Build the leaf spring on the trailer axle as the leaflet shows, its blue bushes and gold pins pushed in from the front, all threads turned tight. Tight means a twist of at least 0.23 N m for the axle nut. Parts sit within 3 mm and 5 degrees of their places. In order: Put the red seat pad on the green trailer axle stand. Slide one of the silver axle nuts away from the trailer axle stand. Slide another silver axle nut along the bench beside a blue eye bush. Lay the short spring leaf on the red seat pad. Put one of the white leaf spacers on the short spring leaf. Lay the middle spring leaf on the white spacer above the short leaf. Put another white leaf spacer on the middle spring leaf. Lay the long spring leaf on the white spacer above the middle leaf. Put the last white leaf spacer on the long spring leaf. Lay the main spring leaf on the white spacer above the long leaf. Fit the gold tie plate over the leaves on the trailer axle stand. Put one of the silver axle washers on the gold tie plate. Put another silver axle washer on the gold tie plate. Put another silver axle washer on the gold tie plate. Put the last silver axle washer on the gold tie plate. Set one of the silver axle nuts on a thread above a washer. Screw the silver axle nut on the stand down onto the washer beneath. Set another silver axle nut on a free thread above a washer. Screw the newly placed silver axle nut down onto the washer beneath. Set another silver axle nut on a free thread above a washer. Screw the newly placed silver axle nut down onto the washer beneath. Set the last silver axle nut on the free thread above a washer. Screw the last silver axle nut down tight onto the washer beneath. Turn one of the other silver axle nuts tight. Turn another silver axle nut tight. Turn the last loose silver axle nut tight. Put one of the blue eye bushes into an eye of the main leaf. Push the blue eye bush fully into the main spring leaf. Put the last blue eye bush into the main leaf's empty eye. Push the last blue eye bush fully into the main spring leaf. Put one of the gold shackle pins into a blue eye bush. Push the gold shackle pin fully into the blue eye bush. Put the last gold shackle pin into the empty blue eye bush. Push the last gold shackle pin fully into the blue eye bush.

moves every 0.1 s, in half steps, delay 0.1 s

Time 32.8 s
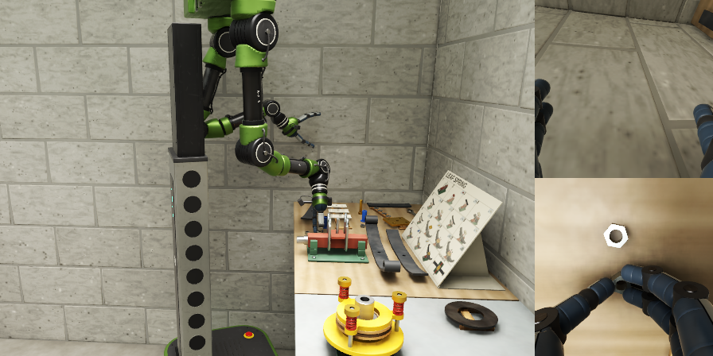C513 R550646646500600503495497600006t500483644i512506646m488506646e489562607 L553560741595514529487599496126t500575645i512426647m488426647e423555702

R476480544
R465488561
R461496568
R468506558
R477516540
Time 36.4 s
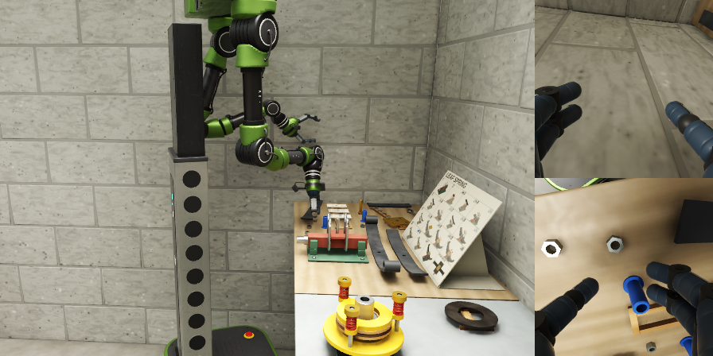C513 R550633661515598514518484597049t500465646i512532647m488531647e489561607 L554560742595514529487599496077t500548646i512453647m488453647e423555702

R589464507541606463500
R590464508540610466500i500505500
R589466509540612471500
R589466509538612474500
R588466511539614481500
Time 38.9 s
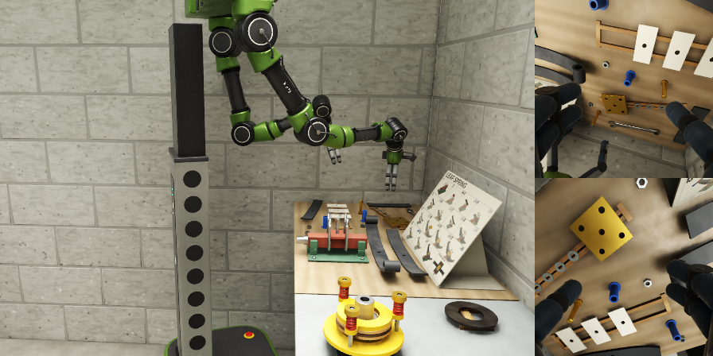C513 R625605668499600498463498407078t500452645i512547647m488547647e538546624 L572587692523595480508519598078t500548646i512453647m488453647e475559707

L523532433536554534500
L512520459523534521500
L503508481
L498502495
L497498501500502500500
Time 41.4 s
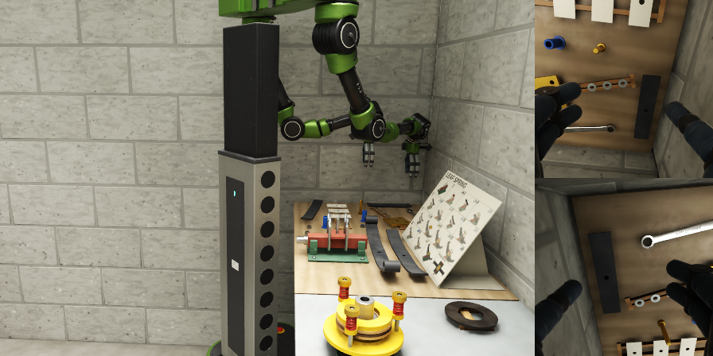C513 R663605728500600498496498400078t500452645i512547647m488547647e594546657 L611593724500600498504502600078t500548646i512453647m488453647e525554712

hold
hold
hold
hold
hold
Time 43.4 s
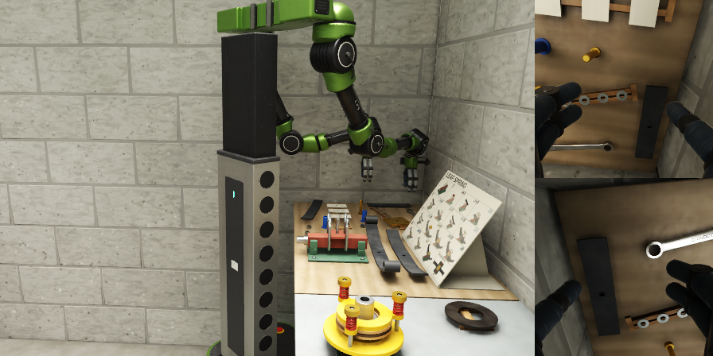C513 R662623728500600498496498400078t500452645i512547647m488547647e594561657 L611611724500600498504502600078t500548646i512453647m488453647e525569712

R497538500e503552503 L497538500e506552500
R497522500 L500522500
hold
L499500499
hold
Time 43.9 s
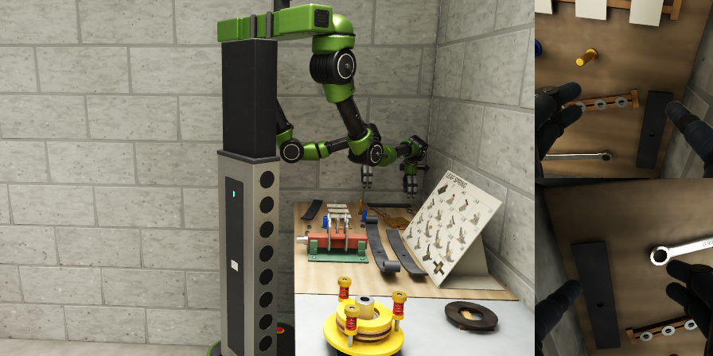C513 R662629728500600498496498400078t500452645i512547647m488547647e594570657 L611617724500600498504502600078t500548646i512453647m488453647e525578712

hold
hold
hold
L501524518
L502548534
L505570548500498500500
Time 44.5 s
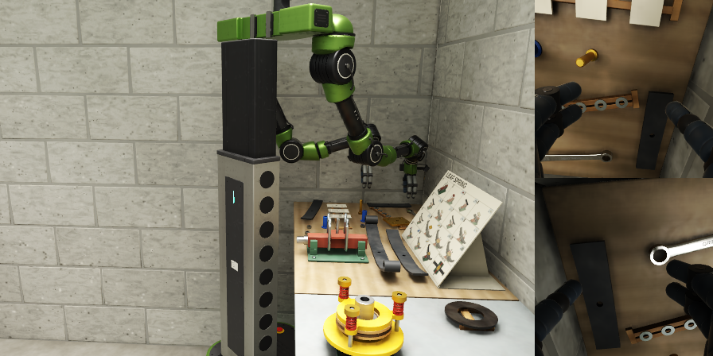C513 R662629728500600498496498400078t500452645i512547647m488547647e594570657 L611617724500600498504502600078t500548646i512453647m488453647e525578712

R499500501 L505572548
R501500510 L502550534
R504500516 L500526517
R504498516
hold
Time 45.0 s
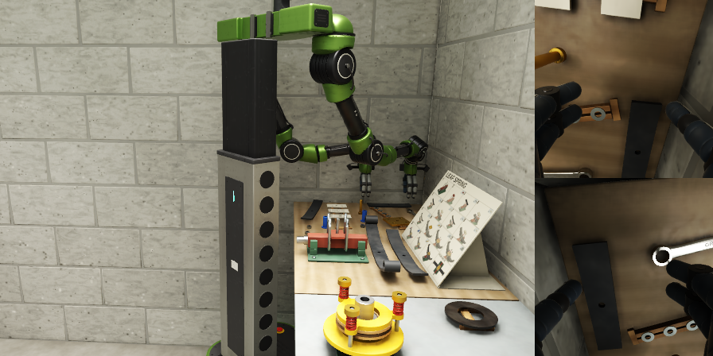C513 R663630729500600498496498400078t500452645i512547647m488547647e595570658 L612630732500600498503502600078t500548646i512453647m488453647e525578714

hold
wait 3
R497500500 L499498501
hold
hold
R497498500
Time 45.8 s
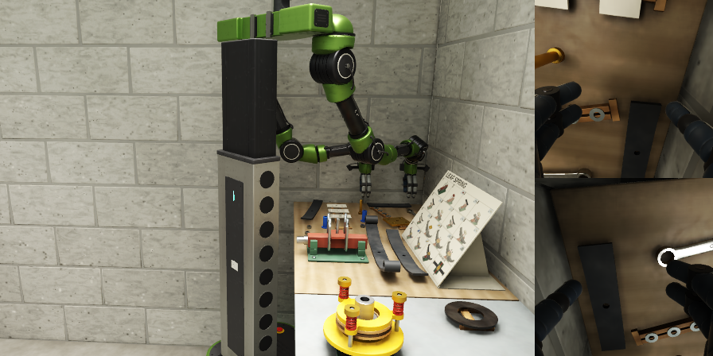C513 R663630731500600498496498400078t500452645i512547647m488547647e596569659 L612630732500600498503502600078t500548646i512453647m488453647e525578714

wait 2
R500510506t500496500i500504500m500504500
R501526510503500500500
R505550517
R507564521506500500500 L499500501
R505566517504500499500i500501500
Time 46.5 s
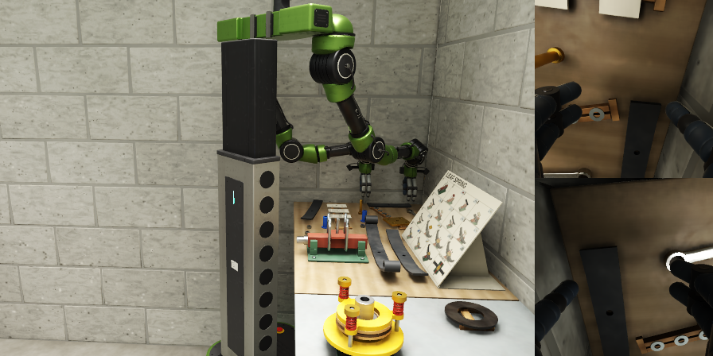C513 R664635733500600499496499400085t500448645i512550647m488550647e597568660 L612630732500600498503502600078t500548646i512453647m488453647e525578714

R503558511
R498542504
R497528503
hold
hold
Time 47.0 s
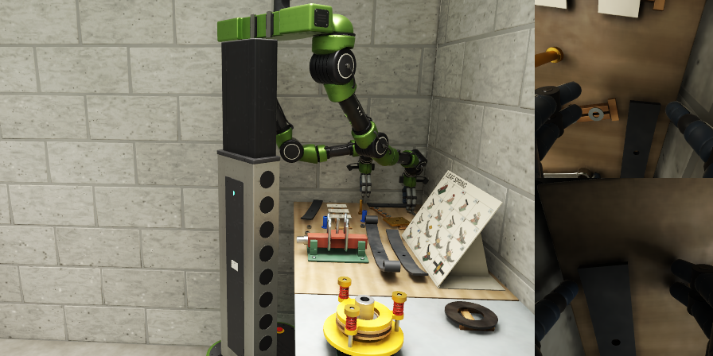C513 R665646735500600500496500400085t500448645i512551647m488551647e600564664 L612630733500600498503502600078t500548646i512453647m488453647e525578714

hold
Rt500505500i500496500m500496500
Rt500512500i500488500m500489500
Rt500512500m500488500
Rt500501500i500488500m500488500
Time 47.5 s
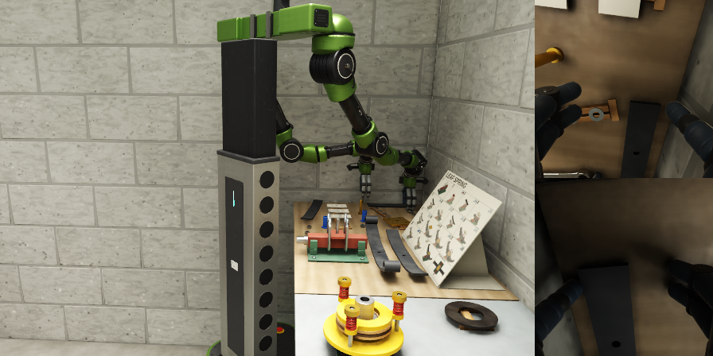C513 R665646735500600500496500400074t500455645i512546647m488546647e601563664 L612630733500600498503502600078t500548646i512453647m488453647e525578714

Rt500503500i500499500m500499500
Rt500520496i500486498m500486498
Rt500536490i500475495m500475495
Rt500542484i500468492m500467492
Rt500488503i500505501m500506501
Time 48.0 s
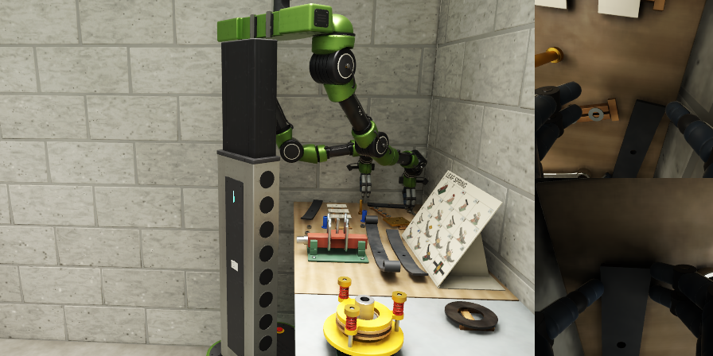C513 R665646735500600500496500400036t500477642i512531645m488528645e601563664 L612630733500600498503502600078t500548646i512453647m488453647e525578714

Rt500480505i500508502m500513503
Rt500477505i500509502m500516503
Rt500482502i500505500m500508501
Rt500498500i500501500m500499500
R497502500t500516498i500491499m500490499
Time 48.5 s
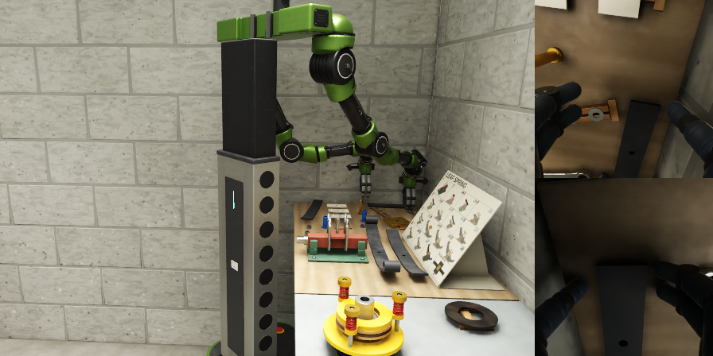C513 R665646735500600500496500400064t500455646i512536646m488538646e601563664 L612630733500600498503502600078t500548646i512453647m488453647e525578714

R497502503497500500500t500533492i500480496m500478496
R497502506t500543484i500469491m500468491
R498500507497500500500t500534485i500472491m500473491
R498500504497498500500t500526490i500474492m500477493
Ri500477494
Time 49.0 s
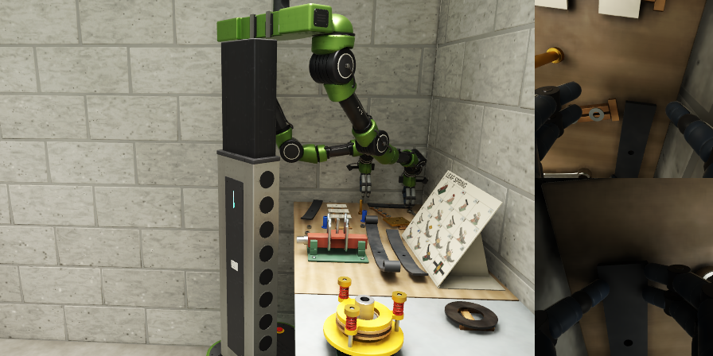C513 R665645736500600499496499400030t500478641i512526645m488524644e602562666 L612630733500600498503502600078t500548646i512453647m488453647e525578714

Rt500523491i500477494m500480494
Rt500524490i500478494m500479493
Rt500525489i500478493
Ri500477493m500478492
Rt500526488i500476492m500477492
hold
Rt500528487i500475492m500476491
R496506498
R489506500t500529486i500474491m500475490 L498502504
R477506499 L501506510
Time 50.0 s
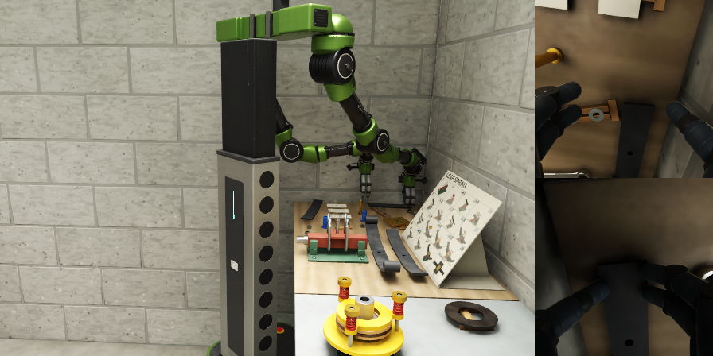C513 R665645736500600497497497400028t500479642i512524645m488524645e602561667 L612630733500600498503502600078t500548646i512453647m488453647e525578714

R458506499t500530484i500473490m500474489 L502514520
R441506499 L502518526500502500500
R438506499 L501518524
R449506499 L500514520
R468506498
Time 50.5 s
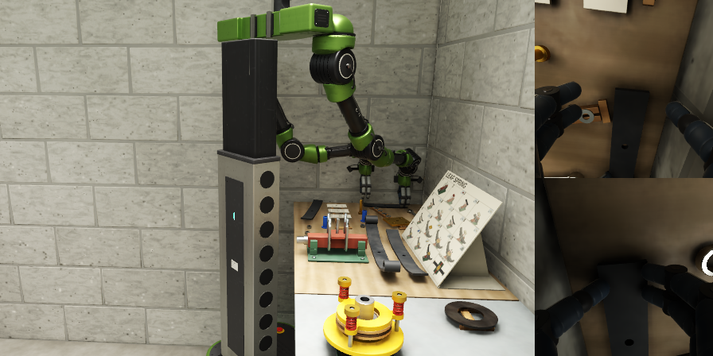C513 R658645737501600497497497400028t500478642i512524645m488523645e595567663 L613633736500600498504502600078t500548646i512453647m488453647e526578715

hold
hold
L499500501
Lt500500499
hold
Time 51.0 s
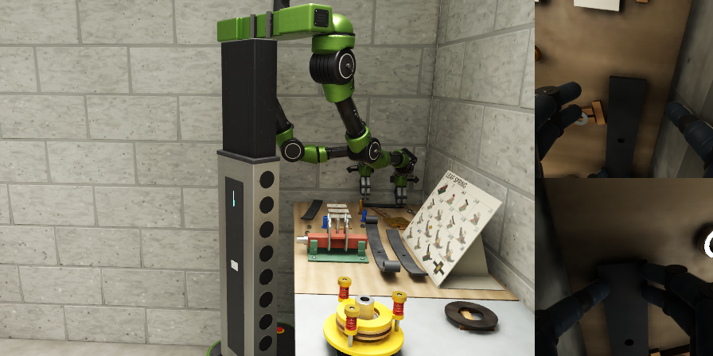C513 R655645737501600498497498400028t500478642i512524645m488523645e593569662 L613634738500600498504502600077t500547646i512453647m488453647e526578716

R487508498 L499502501t500493500i500508500m500508500
R479508498 L497508503t500496500i500503500m500503500
R475508499t500528487i500476492m500476491 L494516503t500482498i500514499m500514499
R475508499t500512496i500489498m500489497 L493526504t500466491i500526495m500526495
R480508497t500493502i500505501m500505500 L493530504t500498500i500502500m500502500
Rt500486503i500511502m500511501 L493534504t500509502i500496501m500496501
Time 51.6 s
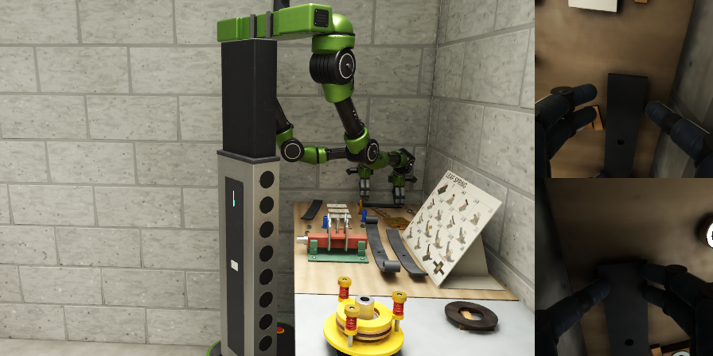C513 R653645737501600497497498400028t500478643i512524645m488523645e591570662 L613637738500600498504502600033t500522642i512473645m488473645e526578716

Rt500484503i500513502m500513501 L494536503
Rt500482503i500511501 L496540501
Rt500486502i500504500m500504500 L499538501
Rt500490501i500500501 L499530501
R497502500499502501500t500491501i500498500m500499500 L499520501t500501500
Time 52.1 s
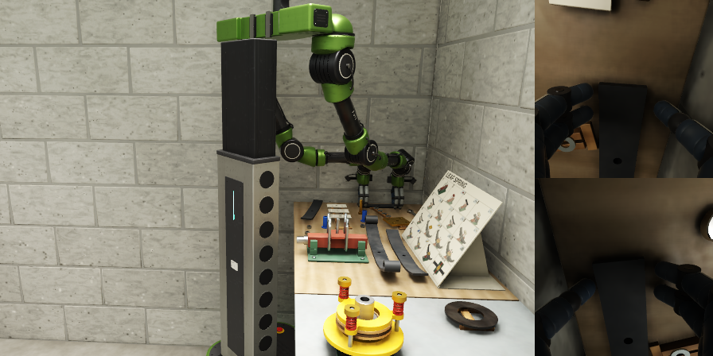C513 R652646736500600499497499400055t500464645i512536646m488535646e591571661 L612645738500600498504502600056t500537645i512464647m488464647e525578716

R499504501 Lt500501500
R497504503t500501501i500496500m500496501 Lt500496500i500504500m500504500
Rt500504500i500495500m500495500 Lt500495500i500505500m500505500
Rt500505500i500495500m500495500 Li500505500m500505500
Rt500505500i500495500m500495500 Lt500495500i500505500m500505500
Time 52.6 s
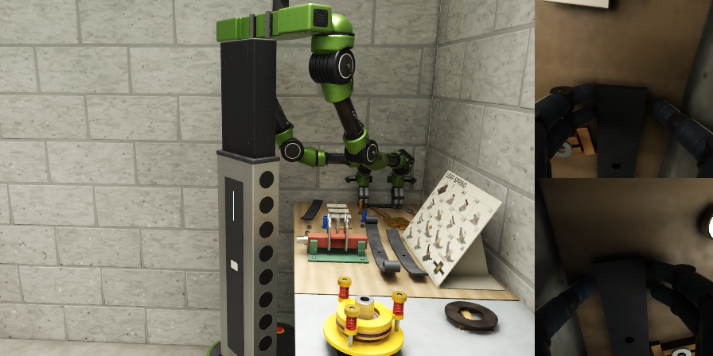C513 R652646737500600499496499400051t500463646i512532647m488532647e591570661 L612646739500600499504501600051t500535645i512467647m488467647e526578716

Rt500505500i500495500m500495500 Lt500495500i500501500m500505500
Rt500506500i500495500m500495500 Lm500505500
Ri500495500m500495500 Lt500495500i500499500m500501500
Rt500506500i500498500m500495500 Lt500495500
Rt500509497i500494498m500494498 Lm500499500
Rt500525491i500482494m500483494 Lt500495500
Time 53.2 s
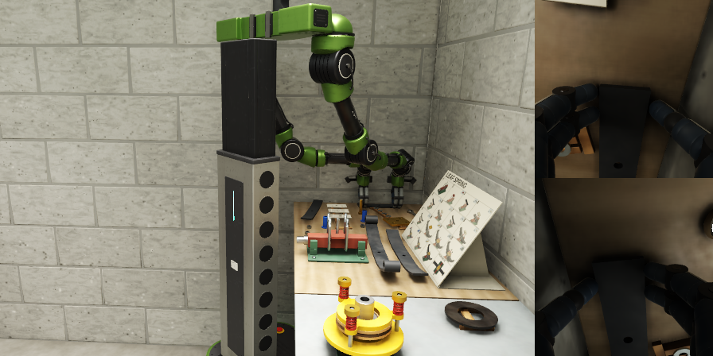C513 R652646737500600500496500400042t500467646i512526647m488526647e591571661 L612646739500600499504501600046t500532645i512468647m488470647e526578716

Rt500538482i500471488m500472488 Lt500485496i500512497m500513497
Rt500540480i500468486m500469487 Lt500470488i500525493m500525492
Rt500535483i500468487 Lt500461480i500533488m500534487
Rt500533484m500473489 Lt500463481i500531489
Rt500534483m500472488 Li500533488m500534487
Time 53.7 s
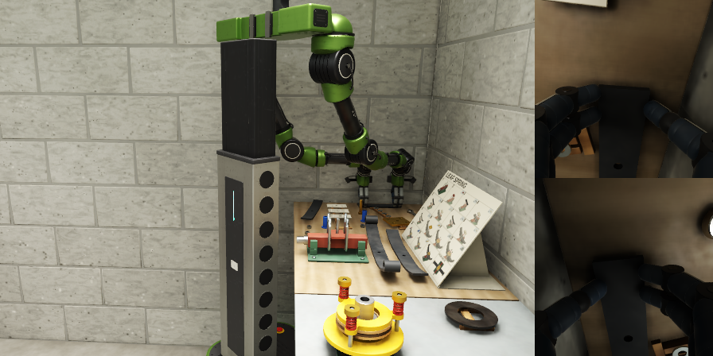C513 R652645737500600498497498400028t500476643i512521644m488521645e591570661 L612646739500600499504501600037t500526643i512471646m488472646e526578716

Ri500472489 Lt500469484i500529489m500528489
hold
hold
R497504497 L494506500
R499500496 L494500500
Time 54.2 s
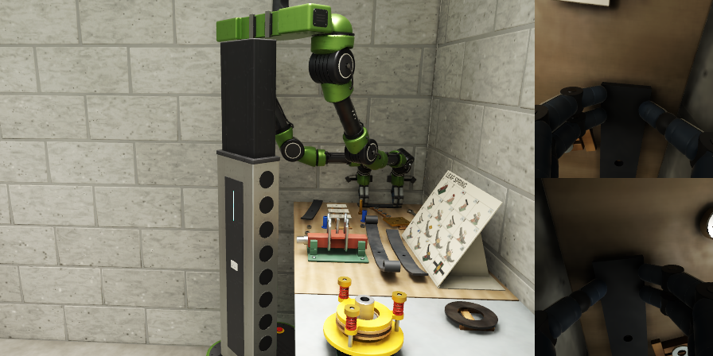C513 R652645737500600498496498400028t500476643i512521644m488521645e591570662 L612645739500600497504503600028t500522642i512477644m488477645e526578716

R499490496 L496492498
R499482496 L494482497503500500500
R499476496 L494478497
R497474497501500499500 L494476497
R497480497
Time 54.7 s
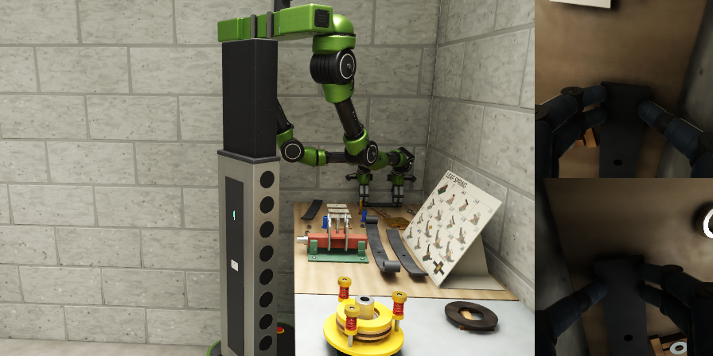C513 R651643737499600498496498400028t500476643i512521645m488521646e590571660 L612643739500600498504502600028t500522642i512476645m488477646e525578716

hold
hold
hold
R501488499 L499490499
R502478493 L497478494
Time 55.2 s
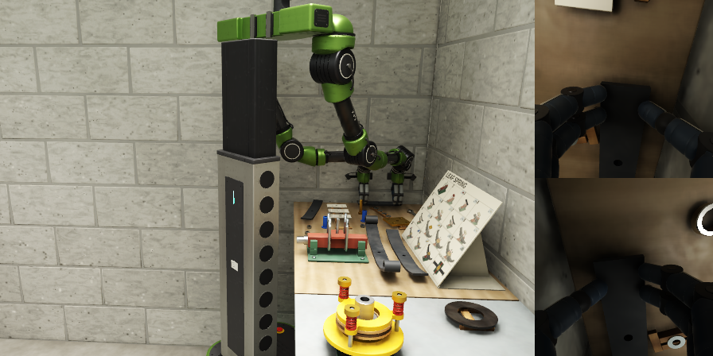C513 R651642737500600498496498400028t500476643i512521645m488521646e589572660 L612642738500600498504502600028t500522642i512476645m488477646e525578716

R500458483500502500500 L497460489500502500500
R499442470500508500500 L496444482500508500500
R498426443500520500500 L499428470500520500500
R498416414500532500500 L502418459500532500500
R494408387500544500500 L504412449500544500500
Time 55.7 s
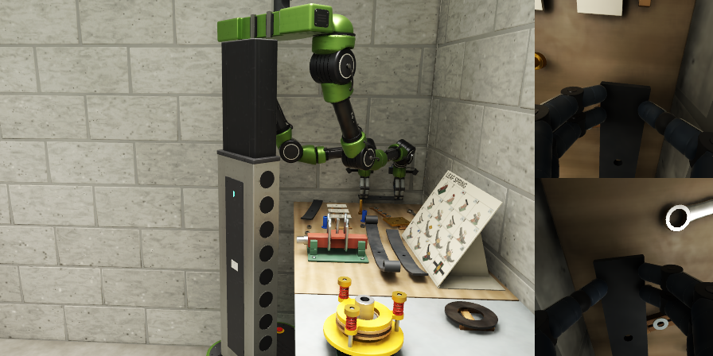C513 R651633731500600498490498401028t500476643i512521646m488521646e587574656 L612632735500600498510502599028t500522642i512476645m488477646e524579715

R490404371500552500500 L506408442499552499500
R482404365497558500500 L506404439499558499500
R475402364497560500500 L507404441499558499500
R469404369497558500500 L507406441499558499500
R467410379500554500500 L507412446499554499500
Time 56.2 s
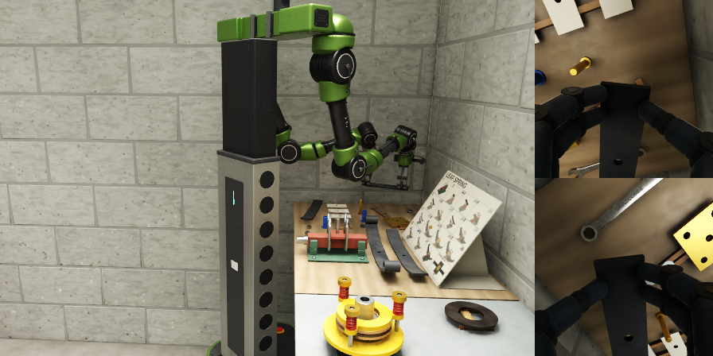C513 R649613705499600498453498412028t500477643i512521646m488521646e576582642 L614613723499600498547502588028t500522642i512476645m488477646e523579712

R471426403500544500500 L505430456499544499500
R476446432499532501500 L504448469500532500500
R485468461497518500500 L500472483500518500500
hold
hold
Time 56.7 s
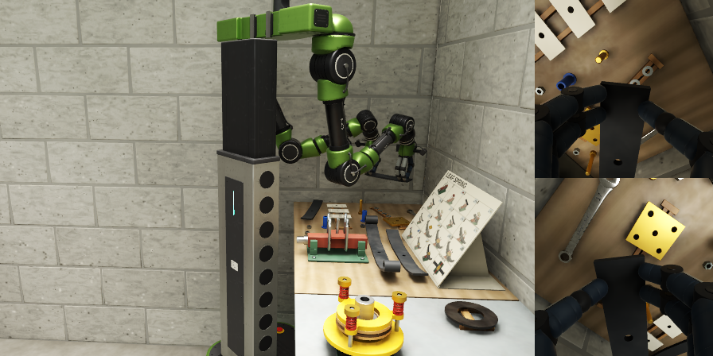C513 R644602688499600498432498427028t500477643i512522646m488522646e568584634 L616601715499600499568502573028t500522642i512476645m488477646e525578710

hold
R496496498500500500500
hold
B499500498
B495501490
B490503479
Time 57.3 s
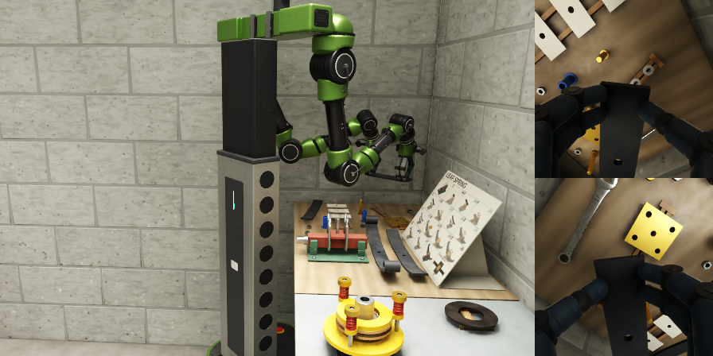C513 R644601688499600498431498427028t500477643i512522646m488521646e568584634 L616601715499600498569502573028t500521642i512476645m488477646e525578710

L494496500 B485505467
B480507457
R494494497 B474508447
B470509439
B467511431
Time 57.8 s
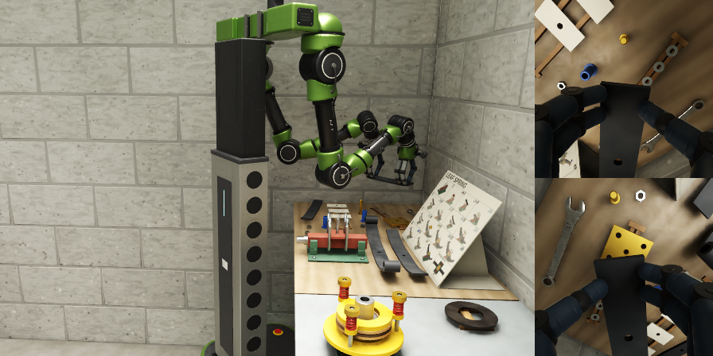C513 R638601668498600498423498436028t500477643i512522646m488521646e556584624 L614601698498600498577502564028t500522642i512476645m488477646e522579705

B465512425
B463513420
B462514418
B461514416
B461514416
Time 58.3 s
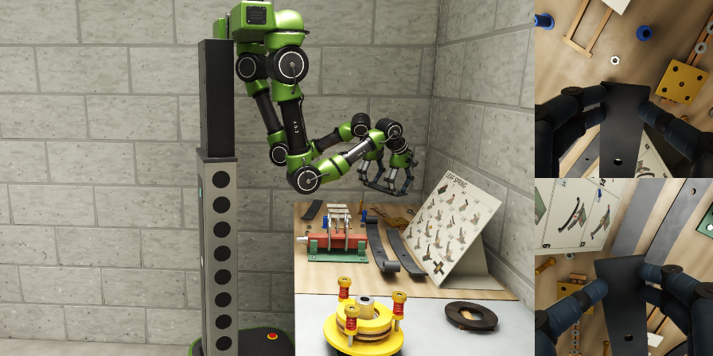C513 R618601627498600499409498459028t500477643i512522646m488521646e527584607 L602601663498600499591502541028t500522642i512476645m488477646e516578694

B461513417
B463513421
B466512426
B469511433
B472509441
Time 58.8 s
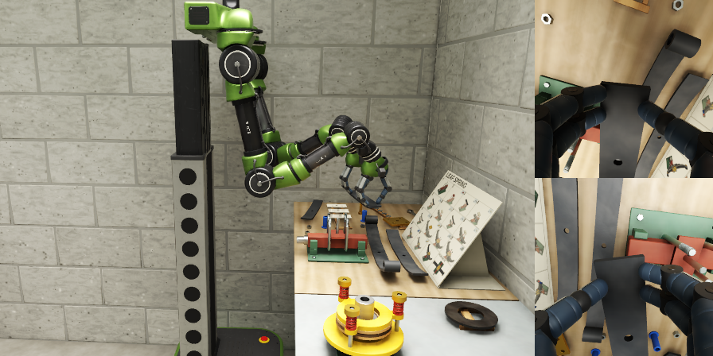C513 R584601592498600499401498487028t500477643i512522646m488521646e492584598 L579601631498600500599502513028t500522642i512476645m488477646e506578684

B476507450
B481506460
B486504470
B491503481
hold
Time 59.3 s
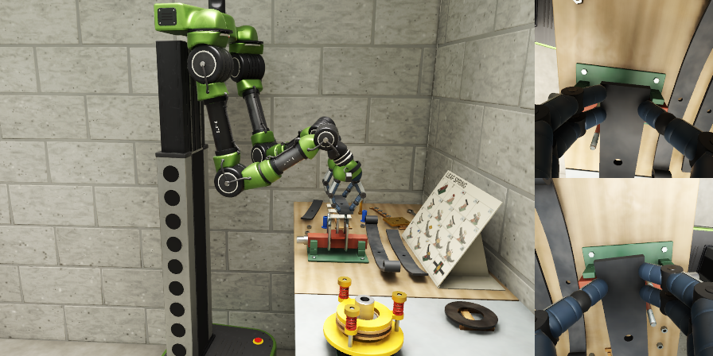C513 R561601576498600500400498504028t500477643i512522646m488521646e470584598 L562601615498600500600502496028t500522642i512476645m488477646e499578680

hold
hold
hold
hold
hold
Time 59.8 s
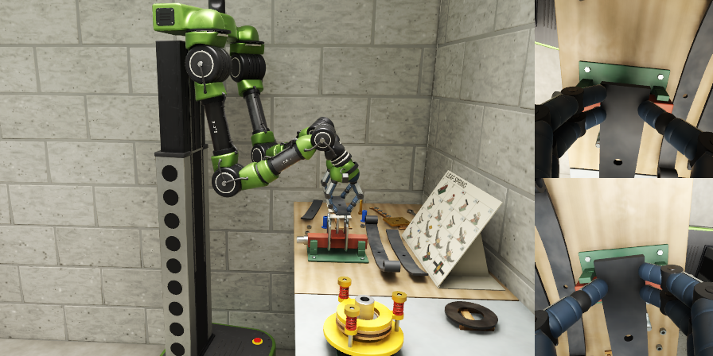C513 R559602575498600500400498505028t500477643i512522646m488521646e469584598 L562601614498600500600502495028t500522642i512476645m488477646e499578680

hold
hold
hold
R498498502 L498498502
R496496504 L498496506
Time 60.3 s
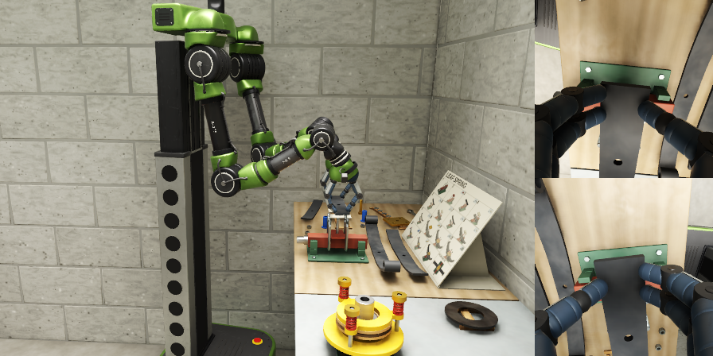C513 R559601575498600500400498505028t500477643i512522646m488521646e469584598 L561601614498600500600502495028t500522642i512476645m488477646e499578680

R494494506 L496496508
R494494506500502500500
hold
L498498506
hold
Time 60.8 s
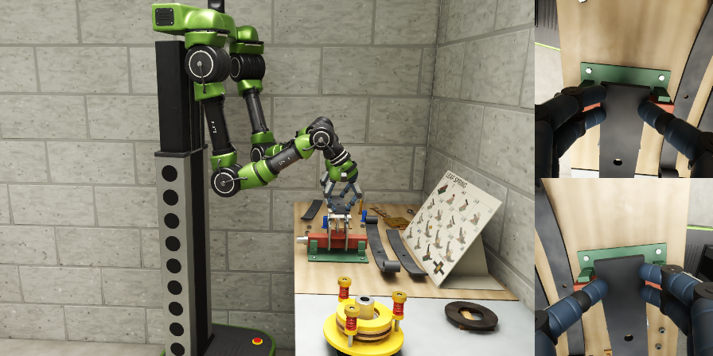C513 R558601576498600500400498505028t500477643i512522646m488521646e468584598 L561601615498600500600502495028t500521642i512476645m488477646e498579681

hold
R498506502 L498508506
R498518504 L498518508
R498536508 L501538510
R500548508 L501550512
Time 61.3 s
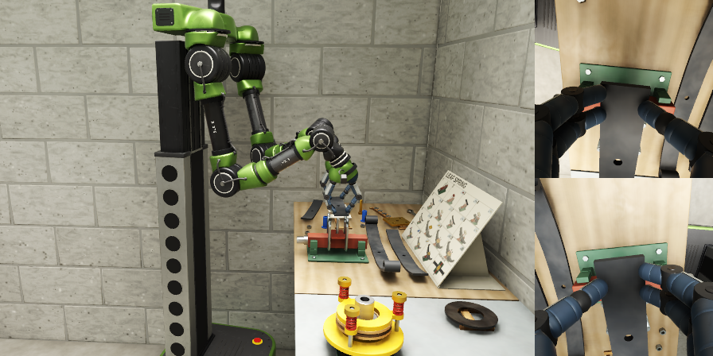C513 R559603576498600500400498505028t500477643i512522646m488522646e468584598 L561603615498600500600502495028t500522642i512476645m488477646e498579681

R498550506 L501552510
R498544504 L498544506
R498530502 L498530504
R498520500 L498520504
hold
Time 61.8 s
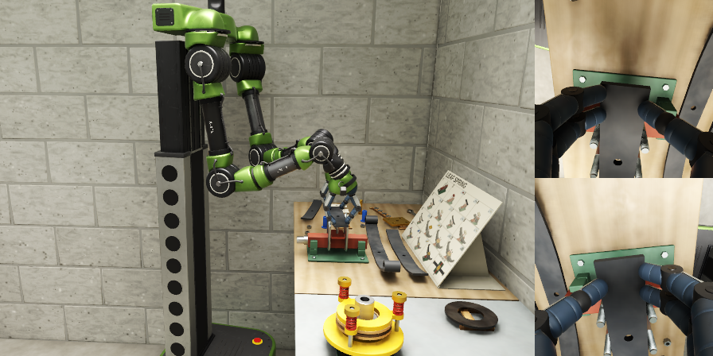C513 R559612577498600500400498506028t500477643i512522646m488522646e464585599 L561612616498600500600502495028t500521642i512476645m488477646e496580684

hold
L498500504
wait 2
R498504500 L498506504
R498514500500500502500 L498514504500500502500
R498528500 L498528504
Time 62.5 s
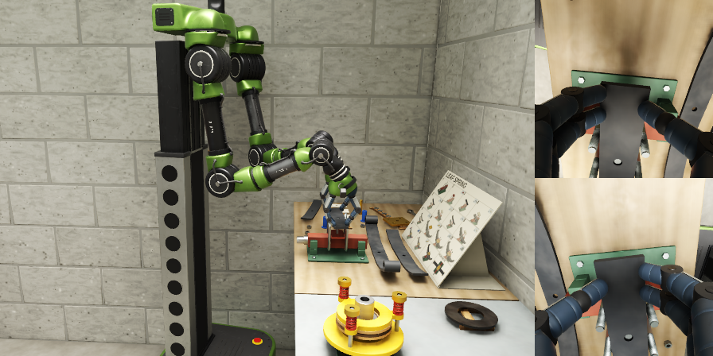C513 R559614577498600500400498506028t500477643i512522646m488521646e463585600 L561614616498600500600502495028t500521642i512476645m488477646e496580685

R498538500500500504500 L500538504500500504500
R500546500500500504500 L500546504
R500546500500500504500 L500546504500498504500
R498540502 L498540504
R498528500500500502500 L498528504500498502500
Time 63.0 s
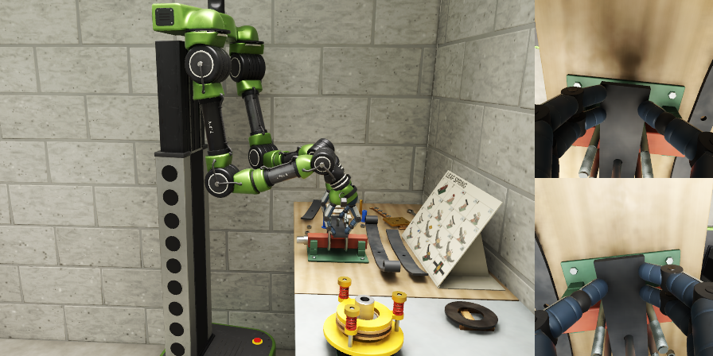C513 R559622577495600500400495506028t500477643i512522646m488522646e463585600 L562622616495600500600505494028t500521642i512476645m488477646e496581685

R498516502 L498516504
L498506504500500500500
hold
hold
L498502504i500526490
